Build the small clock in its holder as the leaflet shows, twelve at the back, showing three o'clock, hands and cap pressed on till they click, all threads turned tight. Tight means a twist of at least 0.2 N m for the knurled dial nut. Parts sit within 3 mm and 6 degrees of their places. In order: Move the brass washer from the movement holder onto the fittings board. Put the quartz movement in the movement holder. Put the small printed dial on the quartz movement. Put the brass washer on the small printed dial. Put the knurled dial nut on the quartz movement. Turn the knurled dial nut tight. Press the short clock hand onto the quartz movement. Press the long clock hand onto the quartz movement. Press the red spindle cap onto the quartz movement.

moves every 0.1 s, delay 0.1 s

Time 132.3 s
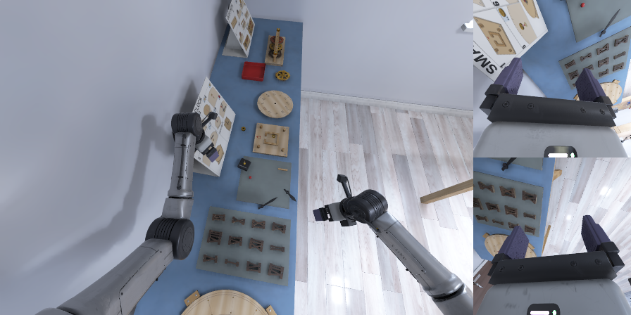C563 R585686287484598511597513519094e627628209 L474674345519598505570491429094e460646262 E509563

hold
E492505
E476516
E462526
E463526
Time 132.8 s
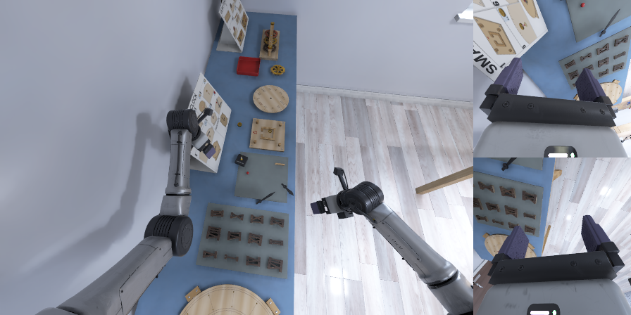C564 R584686290484598511597513522094e628628213 L471674344518598506572491431094e459645261 E506564

hold
hold
hold
hold
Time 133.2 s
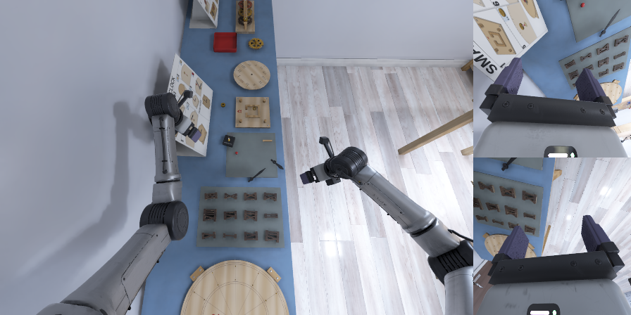C569 R569685300483598509593513534094e622627229 L449673339518598508580491441094e448645256 E500569

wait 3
B502500500
B508500500
B517500500
B527500500
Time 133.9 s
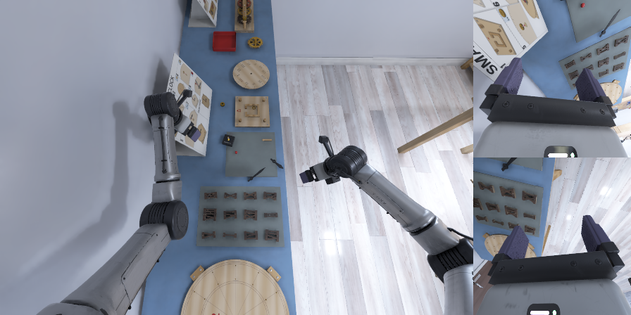C569 R568685300483598508593513534094e622627230 L449673340518598508580491441094e448644256 E500569

B536500500
B544499500
B551499500
B558500500
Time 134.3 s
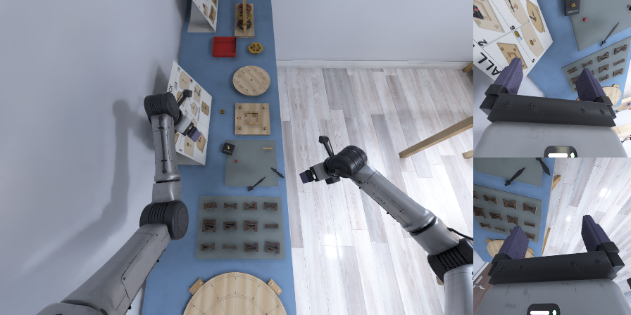C569 R576687304483598509593513534094e630629233 L457674344518598508580491441094e456646260 E500569

B563500500
B567499500
B570499500
B572500500
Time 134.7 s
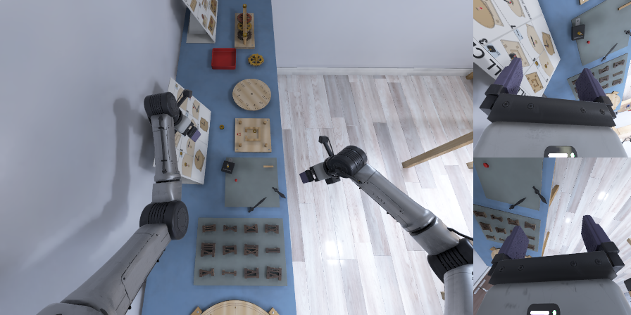C569 R572681308483598508593513534094e626623238 L453669348518598508580491441094e452641264 E500569

B573500500
B572499500
B570499499
B566500499
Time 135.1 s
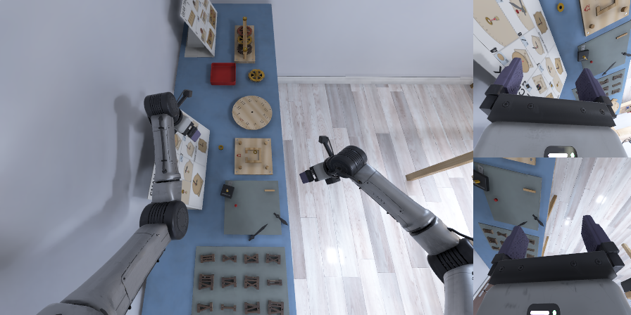C569 R569684308483598509593513534094e623626238 L450672348518598508580491441094e449644264 E500569

B562500500
B557500500
B551500500
B543499500
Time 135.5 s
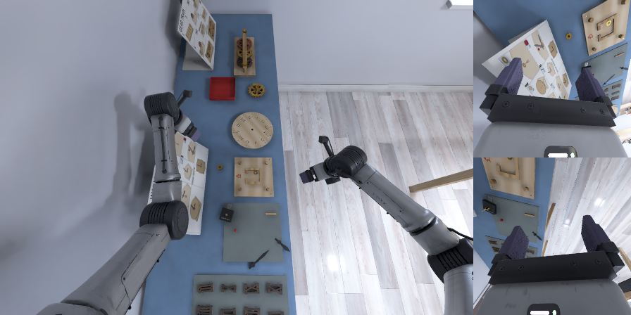C569 R573685306483598508593513534094e627627235 L454673345518598508581491441094e453644261 E500569

B535499500
B527500500
B518500500
hold
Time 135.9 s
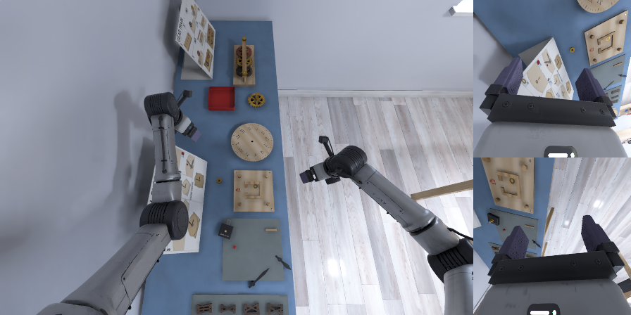C569 R571681305483598509593513534094e624623234 L452669345518598508580491441094e451641261 E500569

hold
hold
hold
hold
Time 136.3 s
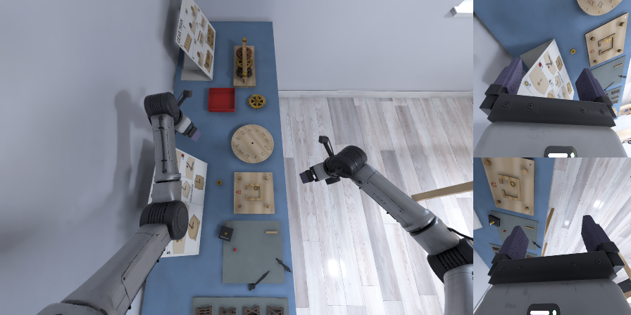C569 R572683306483598508593513535094e626625236 L453671345517598508581491442094e452642262 E500569

hold
hold
R499501500
R494502500500498503500
R486505499501495506500
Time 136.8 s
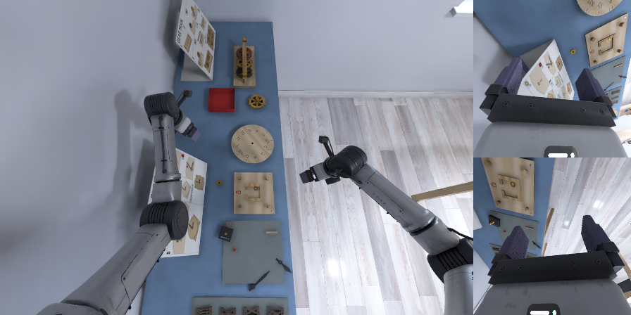C569 R572683306483598508593513535094e626625236 L453671345518598508581491442094e452642262 E500569

R478507499502493509500e496503502
R471510498503491512500e495504503
R464510498504489515500e493506504
R458511497505488518500e491508504
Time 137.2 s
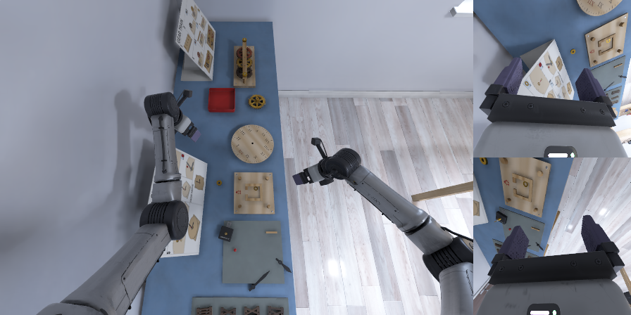C569 R564686306470595508587523544094e624627237 L453671345517598508581491442094e452642262 E500569

R454510498508488520500e490508504
R451508499510489521500e488509504
R450507500512491522500e487510504
R451506502514494521500e486511505
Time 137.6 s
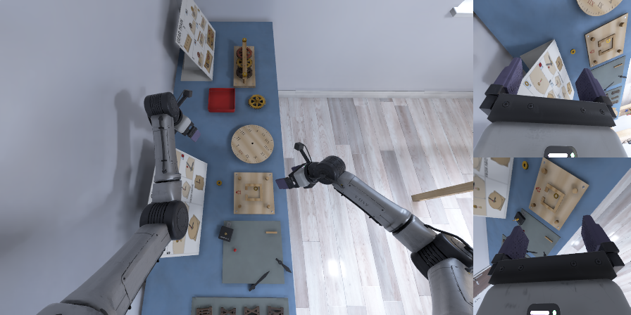C569 R545690305444582510569540561094e620630238 L453671345517598508581491442094e452642262 E500569

R454506504516498520500e485511505
R458507506518501518500e484511505
R464509509519505514500e483511505
R471511511519508509500e482511505
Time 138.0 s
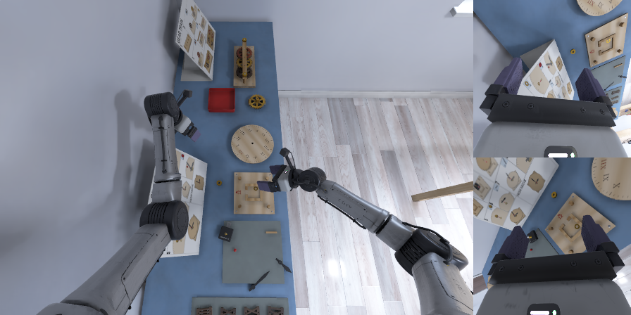C569 R525693306423559523554542573094e613635241 L453671345517598508581491442094e452642262 E500569

R478514512518511505500e482510505
R485519512517513500500e482510505
R493523510516515494500e482509505
R499526508514515490500e483508505
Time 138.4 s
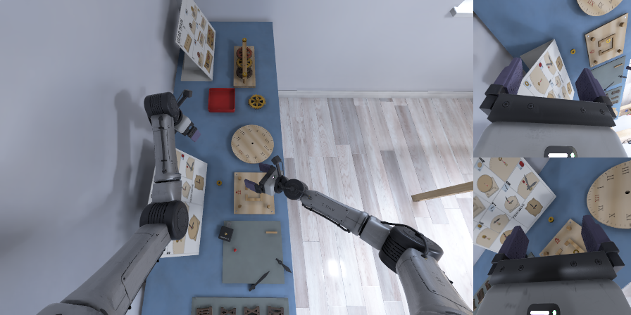C569 R515699311424544547561527574094e605640243 L453671345517598508581491442094e452642262 E500569

R504528506511514486500e484507505
R508529503508513483500e484506506
R511528500506512481500
R513526498505511481500
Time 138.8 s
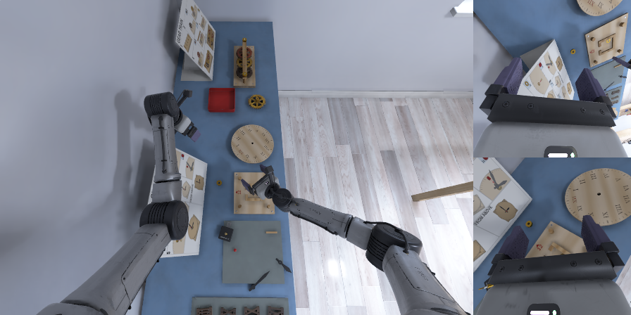C569 R517710314444546569578502562094e599643245 L453671345517598508581491442094e452642262 E500569

R514523497504509482500
R513520495502507483500
R512517495500506485500
R509513495500504488500
